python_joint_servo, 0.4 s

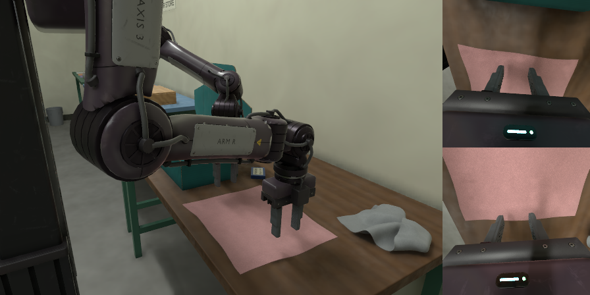R joints -12 2 -16 93 10 -80 96, 370 -145 59, 0 0 -100, 100 0 0, 45. L joints 43 33 -85 85 -62 -36 42, 371 127 60, 0 0 -100, 100 1 0, 45. Torso joints 944. Base. Camera -32 -578 446, 46 83 -33, 88 -48 0
right.servo_j([-0.212, 0.034, -0.273, 1.621, 0.167, -1.401, 1.676])
right.gripper.move(0.045)
left.servo_j([0.750, 0.573, -1.484, 1.485, -1.077, -0.626, 0.726])
left.gripper.move(0.045)
torso.move(0.944)
base.move(0.000, 0.000, 0.000)

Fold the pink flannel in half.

right.servo_j([-0.165, 0.005, -0.272, 1.490, 0.166, -1.318, 1.674])
left.servo_j([0.726, 0.513, -1.510, 1.365, -0.983, -0.611, 0.644])
